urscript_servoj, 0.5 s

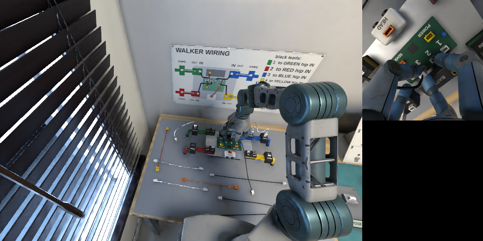R joints 42 -59 35 100 0 45 15, 573 14 101, 0 0 -100, 100 5 0, 2, tips 0 -13 157, 41 0 160, 0 8 155, -41 0 159. Torso joints 576. Base. Camera 17 178 804, 65 13 -75, 19 -98 0
servoj([0.7306, -1.0377, 0.6156, 1.7367, -0.0058, 0.7910, 0.2591])
rq_move(251)
set_thumb([0.000, -0.013, 0.157])
set_index([0.041, 0.000, 0.160])
set_middle([0.000, 0.008, 0.155])
set_ring([-0.041, 0.000, 0.159])
set_torso([0.576])
set_base([0.000, 0.000, 0.0000])

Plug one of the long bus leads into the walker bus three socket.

servoj([0.7267, -1.0321, 0.6488, 1.7356, -0.0056, 0.7578, 0.2567])
rq_move(255)
set_thumb([0.000, 0.008, 0.145])
set_middle([0.000, -0.021, 0.133])
set_base([0.000, 0.000, 0.0001])
